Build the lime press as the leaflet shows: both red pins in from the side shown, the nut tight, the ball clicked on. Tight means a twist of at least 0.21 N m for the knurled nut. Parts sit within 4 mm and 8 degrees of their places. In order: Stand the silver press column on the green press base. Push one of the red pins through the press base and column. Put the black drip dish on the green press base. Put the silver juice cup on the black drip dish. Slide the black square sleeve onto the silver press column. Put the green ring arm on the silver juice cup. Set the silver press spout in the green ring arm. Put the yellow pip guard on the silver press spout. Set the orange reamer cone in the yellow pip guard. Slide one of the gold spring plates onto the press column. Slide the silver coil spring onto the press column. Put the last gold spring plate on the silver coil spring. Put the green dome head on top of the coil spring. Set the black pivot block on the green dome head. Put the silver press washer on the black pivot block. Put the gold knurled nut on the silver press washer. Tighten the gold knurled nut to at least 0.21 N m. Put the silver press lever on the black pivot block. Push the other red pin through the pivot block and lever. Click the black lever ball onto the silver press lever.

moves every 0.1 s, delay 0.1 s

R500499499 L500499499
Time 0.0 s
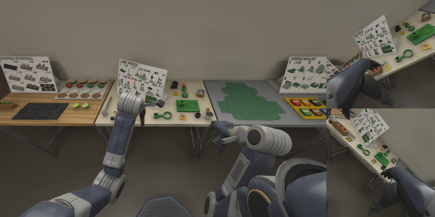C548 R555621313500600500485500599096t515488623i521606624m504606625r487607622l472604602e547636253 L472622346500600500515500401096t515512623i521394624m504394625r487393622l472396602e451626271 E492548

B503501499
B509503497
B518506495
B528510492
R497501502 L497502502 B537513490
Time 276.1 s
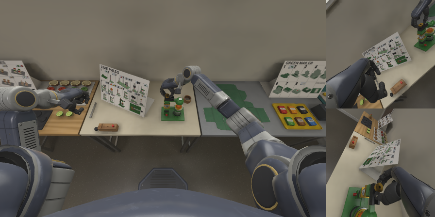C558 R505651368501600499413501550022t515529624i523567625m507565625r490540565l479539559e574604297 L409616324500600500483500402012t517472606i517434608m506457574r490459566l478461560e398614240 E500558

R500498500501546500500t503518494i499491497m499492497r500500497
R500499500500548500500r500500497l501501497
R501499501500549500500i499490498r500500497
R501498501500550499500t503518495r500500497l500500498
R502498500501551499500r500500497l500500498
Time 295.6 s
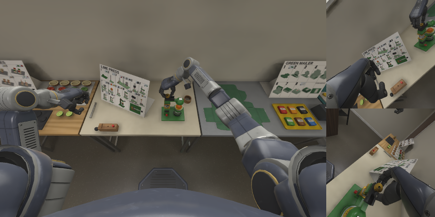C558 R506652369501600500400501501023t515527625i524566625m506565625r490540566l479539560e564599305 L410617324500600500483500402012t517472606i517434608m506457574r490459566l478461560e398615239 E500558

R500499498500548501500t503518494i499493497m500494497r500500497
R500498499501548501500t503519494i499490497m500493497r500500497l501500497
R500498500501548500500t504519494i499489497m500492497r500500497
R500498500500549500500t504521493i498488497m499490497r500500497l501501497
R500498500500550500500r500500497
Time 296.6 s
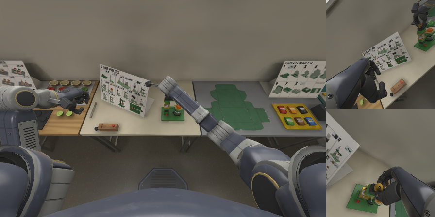C558 R506652369499600499530501595020t514529624i523565625m506562624r490541558l479540553e558616290 L409616324500600500483500402012t517472606i517434608m506457574r490459566l478461560e398614240 E500558

R502498501500554499500t503510498m500499500r499501499
R503498501500552499500t504509498i499498499l500501499
R503498500500548499500t504509498m501500500r499501499
R503498500500543499500t505509498i501500500r500501499
R502499499499528499500
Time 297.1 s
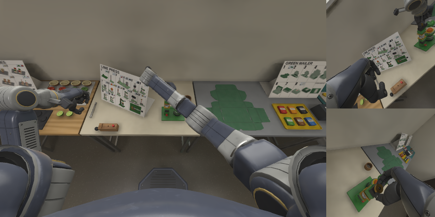C558 R506652369499600501595500532022t513526625i523564624m506563624r490542556l478542551e536604301 L410617324500600500483500402012t517472606i517434608m506457574r490459566l478461560e398614240 E500558

R503499498499512499500t505512497i500499500m500499499r500501500
Rt504512497i499498499m499497498
Rt504513497i499497499m499496498
Rt503511497m500496499
R502499499499499500500t501505499i500499500m500499500
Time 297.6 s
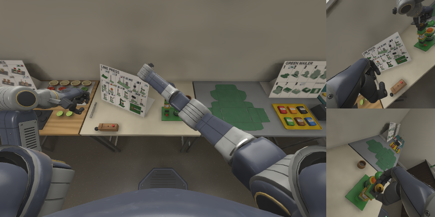C558 R506652369500600501599500515021t515527624i523564624m506563624r490543556l478542551e528597303 L410617324500600500483500402012t517472606i517434608m506457574r490459566l478461560e398614240 E500558

R502498499499496500500t499500500i500501500m501501500
R503499500500483500500t500498500i500502500m500503500
R503499500500467500500t500497500i500504500m500504500
R502500498499456500500i500503500m500503500e541529487
R501499497499451500500
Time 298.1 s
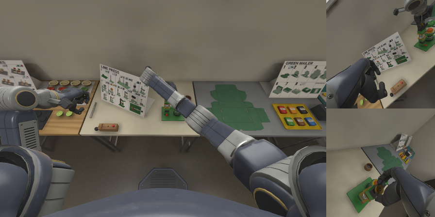C558 R507651369500600501588500548029t515523625i523567625m506567624r490543556l478542551e536604300 L410617324500600500483500402012t517472606i517434608m506457574r490459566l478461560e398614240 E500558

R500500497500448500500
R500500498500447500500
R500499499500447500500e539513482
R499499500500447500500i500501501m500501501r500498503l501498502
R500500499500448501500r500497504l501498503
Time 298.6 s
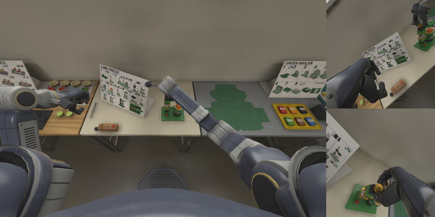C558 R506652369501600500510500600030t515523624i523568624m506568624r490543556l478542551e558616290 L409617324500600500483500402012t517472606i517434608m506457574r490459566l478461560e398615240 E500558

R500499499500449501500i501501501m500501501r500498507l501498506
R500499499500450501500m500501500
R501499499500451501500i500501500r500500504l500499503
R501499499500451501500r500500502l500500502
R501499500499450501500r500500502l500500502
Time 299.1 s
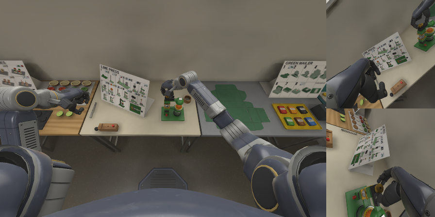C558 R505652369501600500425501566031t515524624i524569626m506570625r490540564l479539558e570614290 L409617324500600500483500402012t517472606i517434608m506457574r490459566l478461560e398614240 E500558

R501499499499450501500
R500498499499452501500
R500498499500454501500
R499497498500467501500
R499497498500486501500
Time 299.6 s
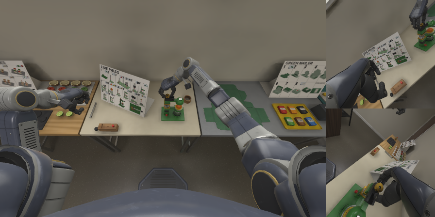C558 R505652368500600500401500484031t515524624i523570625m506570625r490540566l479539559e563598305 L409617324500600500483500402012t517472606i517434608m506457574r490459566l478461560e398614239 E500558

hold
hold
hold
hold
R501499499500502500500t500505500i500495500m500495500
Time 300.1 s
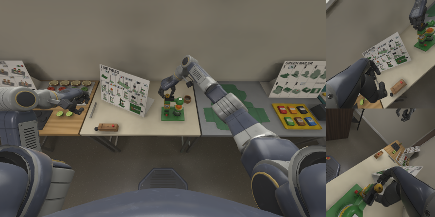C558 R505652368500600500402500478031t515524624i523570625m506570625r490540566l479539559e560595308 L409617324500600500483500402012t517472606i517434608m506457574r490459566l478461560e398615240 E500558

R501499499500506500500
R502500499500522499500t500502500i500498500m500498500e520515487
R501501498500539499500t501507498i500498499m500499499
R501500498501547500500t502515496i499494498m500496498r500500497l501500498
R500498498501549501500t502521493i499491497m500492496e510532467
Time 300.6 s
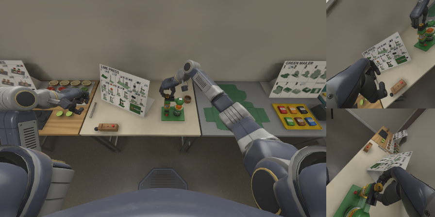C558 R505652368501600499402501519023t514528624i524566625m506565625r490540566l479539559e568602302 L409617324500600500483500402012t517472606i517434608m506457574r490459566l478461560e398614239 E500558

R500498499501549501500i499489497r500500497l501500497
R500498500501549501500r500500497l501500497
R500498500500549500500t505518494i498488496m499493498
R499498500500550500500t505517495i498488497r500500497l500500498
R500498501501551499500t505516496i498489497m500495499r500501497l500500498
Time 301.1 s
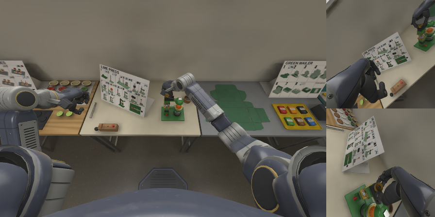C558 R506652369500600499456501590019t513530623i524565625m506563623r490540561l479539555e568616288 L409617324500600500483500402012t517472606i517434608m506457574r490459566l478461560e398614240 E500558

R501498501501552499500t505515496i498491498m500497499l500500498
R501498501500553499500t505513497i498493498m500499500r500501497l500501498
R501498501500553499500t504511497i499495498m500500501
R502498501500554499500t504509498i499496499m500501501r500501498l500501499e460480524
R502498501500554499500t504507498i500497499m500502500l500501499
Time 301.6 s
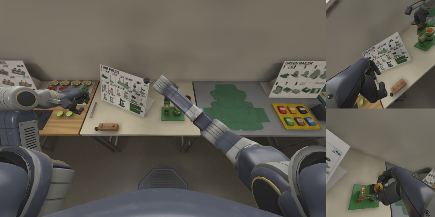C558 R506652369499600499550501587020t514528624i524565625m506562624r490541557l479540552e552616292 L409617324500600500483500402012t517472606i517434608m506457574r490459566l478461560e398614240 E500558

R502498501500552499500r499502499
R503498501500547499500i500499500r499501500l500501500
R503498500500542499500t505512498i499499500m500498500
R503498498499527499500t503516496i499496499m500496499
R502498497499510499500t502517496i499495499m500494498
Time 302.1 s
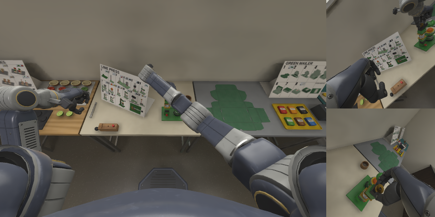C558 R506652369500600501598500519022t515527624i523563625m506565625r490543556l478541552e531600302 L410617324500600500483500402012t517472606i517434608m506457574r490459566l478461560e399614240 E500558

Rt501514496
Rt501513497i500496499m500495498r500501499l500500499
Rt501510498i500498499m500497499
R503499498499499500500t500504499i500499499m500499499r500500499l501500500
R502499498499496500500t500500499i500501500m500501500r500499501l500500501
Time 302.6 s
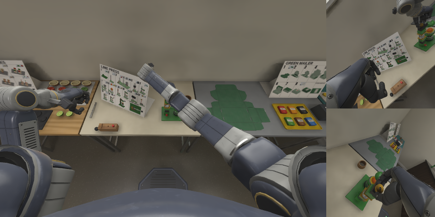C558 R506652369500600501599500515021t514527624i523562625m506564625r490543556l478541551e528598302 L410617324500600500483500402012t517472606i517434608m506457574r490459566l478461560e398614240 E500558

R502499498499481500500t500499500i500502500m500502500
R502499499500465500500t500498500i500504500m500504500
R502500498500456500500t500498500e541530486
R502499498500451500500
R501500498500448500500
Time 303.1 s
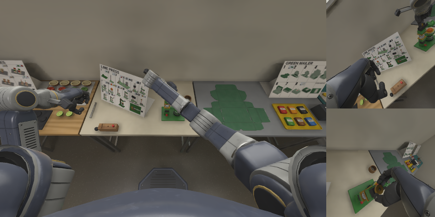C558 R506651369500600500577500564029t515523625i523566624m506568624r490542557l477541552e540608298 L410617324500600500483500402012t517472606i517434608m506457574r490459566l478461560e398614240 E500558

R500500498500447500500
R499500499500447500500
R499499499500447500500i500502501r500500502l501499502e534507487
R499499499500447500500m500501501r500500504l501499503
R500499499500449501500i500502501r500499503l502497504
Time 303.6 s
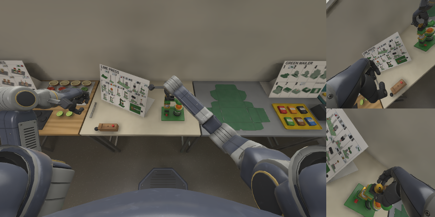C558 R506651369501600500488501599030t514523624i523568625m506568624r490542558l478541553e560618288 L409617324500600500483500402012t517472606i517434608m506457574r490459566l478461560e398614240 E500558

R501499500500450501500t501501500i500501500r500497504l501498503
R501499500500451501500r500498504l501499503
R501499499500451501500
R501499499499451501500r500500502l500500502
R501499499499451501500r500500502
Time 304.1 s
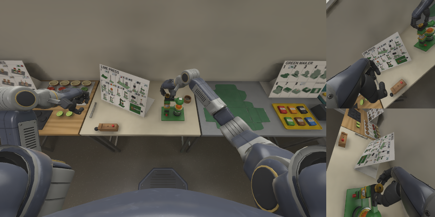C558 R505652369501600500413501549030t515524624i523569625m506570625r490540564l479539558e570612292 L409617324500600500483500402012t517472606i517434608m506457574r490459566l478461560e398614240 E500558

R500498499499452501500l500500501
R500498499500454501500l500501501
R499497498500469501500
R499497498500488501500
R501498498
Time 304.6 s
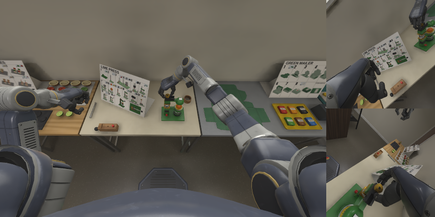C558 R505651368500600500402500479031t515524624i523569625m506570625r490540566l478539559e561596307 L410617324500600500483500402012t517472606i517434608m506457574r490459566l478461560e398614239 E500558

hold
hold
hold
R501500499500501500500t500505500i500495500m500495500
R501500499500506500500
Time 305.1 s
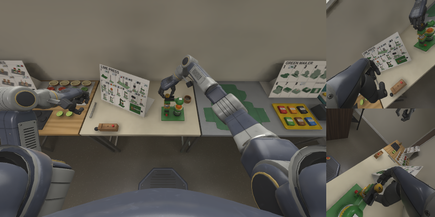C558 R505651368500600500402500479030t515524624i523569625m506569625r490540566l478539559e560596308 L409617324500600500483500402012t517472606i517434608m506457574r490459566l478461560e398614240 E500558

R501500499500522499500
R501500499500539499500t500506498i500499499m500499498e527526475
R502499498500547500500t501514496i499495498m500496497r500500497l501500497
R501498498501549501500t503516495i499493497m500494497
R500498499501550501500t504517495i499490497m500493498r500500497
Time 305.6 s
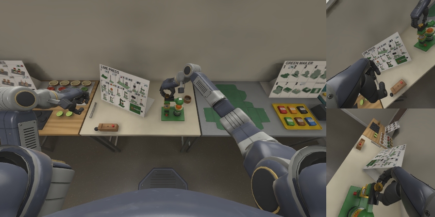C558 R506652369501600499407501537020t514530623i524566625m506564624r490540564l479539558e569606298 L409617324500600500483500402012t517472606i517434608m506457574r490459566l478461560e398614239 E500558

R499498500501549501500t504519494i498488497m500493498r500500497l501501498
R499498500500549500500t504520493i498487496m500492497l501501498
R499498500500549500500t505520494i498488497m500493498r500500497l500500498
R500498500501551499500t505517495i499490497m500495498r500501497l500500498
R500498500501552499500t505516496i499491498m500496499l500500498
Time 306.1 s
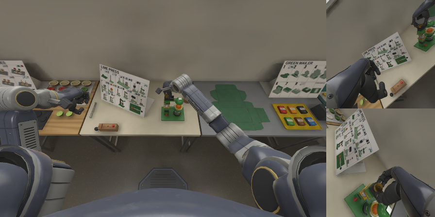C558 R506652369500600499474501596019t514530624i524565625m506561624r490540560l479540554e566617287 L409617324500600500483500402012t517472606i517434608m506457574r490459566l478461560e398614240 E500558

R501498500500553499500t504513496i499494498m500498499r500501498l500501498e468492516
R501498501500553499500t504511498i499495499m500499500r500501498l500501498
R501498501501553499500t504508498i499496499m500501500
R502498501501554499500t505508498r500501499l500501499
R502498501500552499500t505507498i499498499r500502499
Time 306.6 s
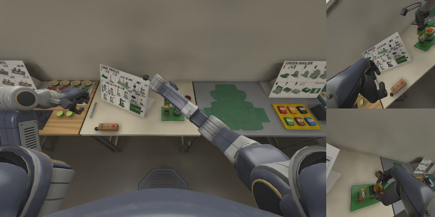C558 R506652369499600500566501575021t514527624i524564625m506562624r490541557l478541552e549613295 L409617324500600500483500402012t517472606i517434608m506457574r490459566l478461560e398614240 E500558

R502498501499547499500
R502498500499542499500t506511498m500499500
R501498499500527500500t506515496i499497499m500497499
R501498498500510500500t505519495i499495499m500494498
Rt504517495
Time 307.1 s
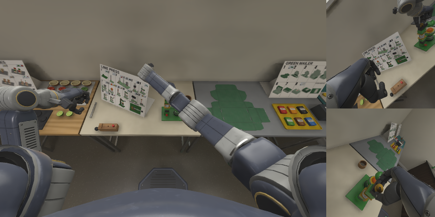C558 R506652369500600501599500515021t516528624i523564624m506564624r490543556l478542551e529598302 L410617324500600500483500402012t517472606i517434608m506457574r490459566l478461560e399614240 E500558

hold
Rt502513497i500495499m500495498
R502499499499499499500t500505499i500498499m500498499
R502499499499496499500t499500500i500501500m500501500
R502499500500481500500t500499500i500503500m500503500e519515496
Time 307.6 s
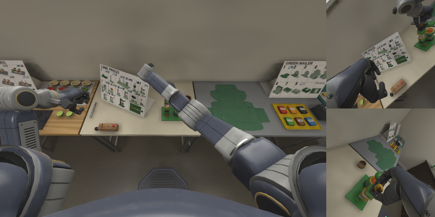C558 R506652369500600500599500516022t516527624i523564625m506563624r490543556l478542551e528598303 L410617324500600500483500402012t517472606i517434608m506457574r490459566l478461560e398614240 E500558

R502499500500465500500t500498499i500504500m500504500
R502500498499456500500i500503500
R501499498499451500500
R501499498500448500500t499500500e544524481
R500499498500447500500t499501500
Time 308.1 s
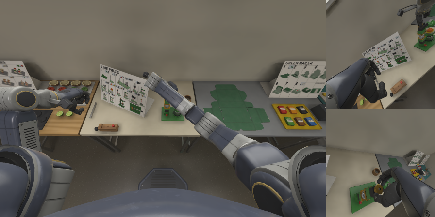C558 R506652369500600500563500578029t517523624i523568625m506567624r490543556l478542551e545611296 L410617324500600500483500402012t517472606i517434608m506457574r490459566l478461560e398614240 E500558

R500500499500447500500
R500500499500447501500e534508485
R500499499500447501500m500501500r500499501l500499501
R500499499500448501500
R500499500500450501500i500501500r500500503l500500503
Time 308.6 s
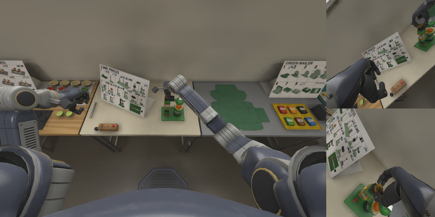C558 R505652369501600499469501595029t516524624i523568625m506568624r490542557l478541552e564617287 L409617324500600500483500402012t517472606i517434608m506457574r490459566l478461560e398614240 E500558

R501499500500451501500i500502501m500501501r500499503l500499503
R501498500500451501500t499500501m500501501r500497504
R501499499500451501500r500497504l501497504
R501499499500451501500l501498503
R500498499499452501500r500500502l501499503
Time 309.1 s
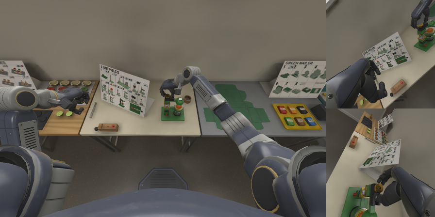C558 R505652369501600500405501532031t515524625i523570626m506569625r490539562l478539556e570609295 L409617324500600500483500402012t517472606i517434608m506457574r490459566l478461560e398614240 E500558

R500497499499454501500r500500502
R499497499500469501500
R499497498r500500502l500501501
R501499497500498500500r500501501
Rr500501501
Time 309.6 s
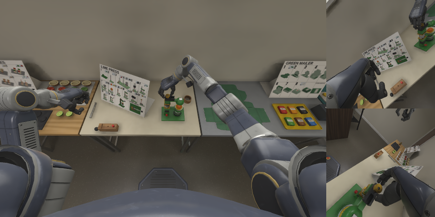C558 R505651368500600500402500478031t515524625i523570626m506569625r490539565l479539559e561596307 L410617324500600500483500402012t517472606i517434608m506457574r490459566l478461560e398614239 E500558

R502499499l500500501
hold
Rt500504500i500497500m500497500
R500499499500501500500t500505499m500498500
R501499498500504500500t501515496i500493498m500494498r500500499l500500498
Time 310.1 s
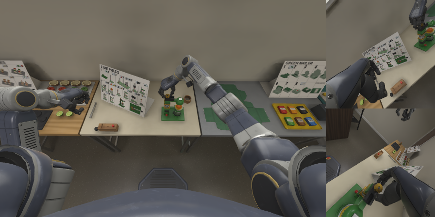C558 R505652369500600500402500479028t515526625i523568626m506568625r490540566l478539560e560595308 L409617324500600500483500402012t517472606i517434608m506457574r490459566l478461560e398614239 E500558

R501500498501518500500t502525492i499488497m500490496r500500497l501500497
R501500499501536500500t502521493i499490497e528526476
R501499499500546500500t503521493i498489496m500492497r500500497l501501497
R501499499500548500500t503519494i498489497r500500497
R500499499501548501500t503518494i498490497m499493498l500500498
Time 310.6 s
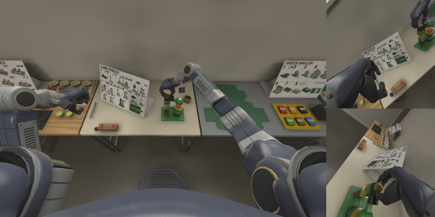C558 R505652369501600500406501533020t514530624i524566625m507564624r491540562l479540556e569605299 L409617324500600500483500402012t517472606i517434608m506457574r490459566l478461560e398614240 E500558

R499499500501548501500t504517495m499494498r500500497l500500498
R500499500500548500500t504515496i499492498m500496499l500500498
R500499500500549500500t503514496r499501497l500501498
R501499500500551500500t503513496i499493498m500497499l500501498
R501499501500552499500t503512497i499494499e473501507
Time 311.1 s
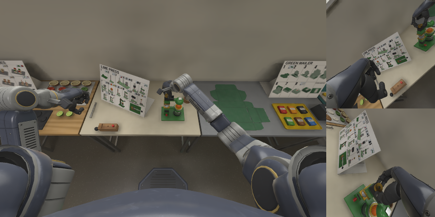C558 R505652369500600500468500595020t515529624i524565625m506564624r490540558l479540553e568616288 L409617324500600500483500402012t517472606i517434608m506457574r490459566l478461560e398614240 E500558

R501499501500553499500t503511497m500498499r500501499l500501499
R502499501500554499500i499495499l500501499
R502499501500554499500t503511498i499496499m500499500r500501499
R502499501500553499500t503510498i499497499r500501499e456476524
R502498500500552499500t504510498
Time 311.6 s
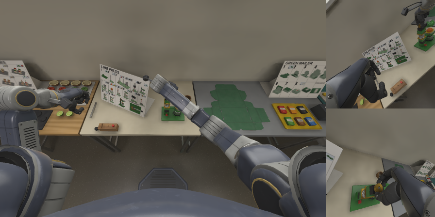C558 R506652369499600500562501579021t514528624i524564625m506564624r490542556l478542551e550613295 L409617324500600500483500402012t517472606i517434608m506457574r490459566l478461560e398614240 E500558

R503499500500548499500t505510498i499498500m500500499r500501499
R503499500499544499500t505509498i500499500
R502498499499533499500t505508498r500501500
R502499498499516499500i500500499m500499500
R503499497499504500500t504510498m500498500
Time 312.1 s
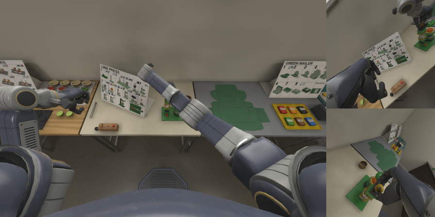C558 R506651369500600501599500516022t515528624i523564625m506565624r490543556l478542551e529598303 L410617324500600500483500402012t517472606i517434608m506457574r490459566l478461560e399614240 E500558

Rt503512497i499497499m500496499
R503499498t503516496i499495499m500494498
Rt501508498i500498500m500498499
R502499498499498500500t499500500i500501500m500501500
R503499499499488500500t500498500i500502500m500502500
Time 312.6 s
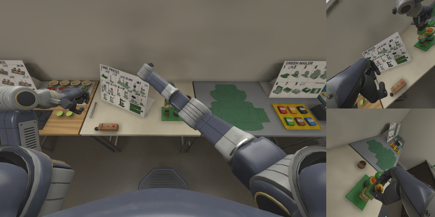C558 R506651369500600500599500516021t516528624i523564625m506565624r490543556l478542551e528597303 L410617324500600500483500402012t517472606i517434608m506457574r490459566l478461560e398614240 E500558

R503499499499472500500t500497500i500504500m500504500
R502499498499461500500i500502500
R501500497500454500500i500501500m500501500e542527486
R500500498500450500500
R500500498500447500500
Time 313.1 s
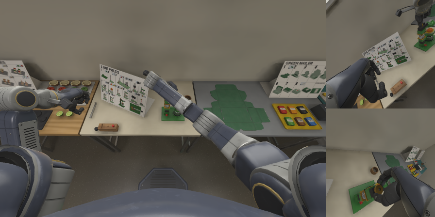C558 R506652369500600500570500572029t516523625i523567625m506568624r490543556l478542551e543609298 L410617324500600500483500402012t517472606i517434608m506457574r490459566l478461560e398614240 E500558

R500499499500447500500
R500499499500447500500e537510484
R500499499500447501500
R500499499500448501500
R500499500500449501500
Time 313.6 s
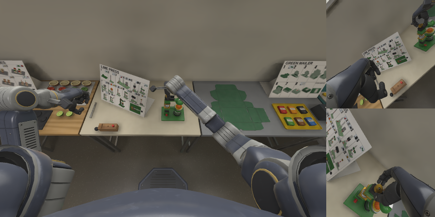C558 R506652369501600500478500598028t516524625i523567625m506568624r490543556l478542551e564617288 L409617324500600500483500402012t517472606i517434608m506457574r490459566l478461560e398614240 E500558

R500499500500451501500t500499500i500501500m500501500r500499502l500499501
R501499500500452501500
R501499499499452501500l500500501
R501499499499452501500r500500502l500500501
R500498499499452501500m500501501l501498503
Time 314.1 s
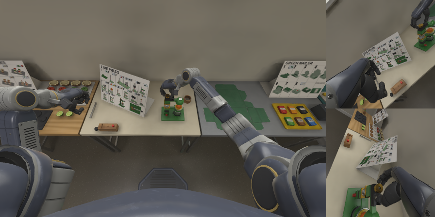C558 R505652369501600500409501542030t516523625i523568625m506569624r490542558l478541552e571609294 L409617324500600500483500402012t517472606i517434608m506457574r490459566l478461560e398614240 E500558

R500498499500453501500t499500500i501501501l501498503
R500497499500460501500r500500502l500499502
R500497498500477501500i500501500r500497504l500500502
hold
Rr500498503l501500502
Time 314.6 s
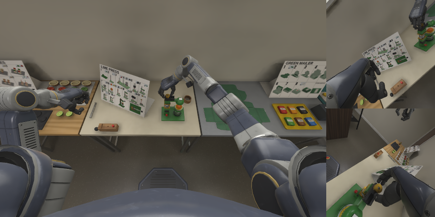C558 R505652368500600500402500478031t515523625i524569625m506570625r490540562l478539556e561595307 L410617324500600500483500402012t517472606i517434608m506457574r490459566l478461560e398614239 E500558

Rr500500502
R501499499500500500500l500500502
Rt500502500i500499500m500498500r500501502l500500502
R500499499500501500500t500506500i500496500m500495500l500500502
R501499499500503500500m500495500
